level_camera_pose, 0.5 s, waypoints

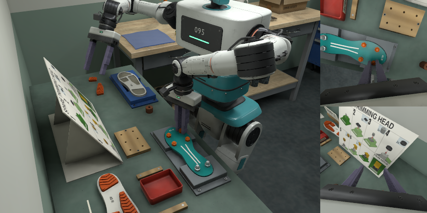R -276 509 1046, -30 82 -49, -85 0 52, 76. L 72 656 833, 0 100 0, -75 0 66, 16. Base. Camera 702, -1 55 83, 100 1 0
R431627511470582451415500552076 L518664458500600500425500566016 B500500500

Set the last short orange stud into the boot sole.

L518665458500600500526500596000
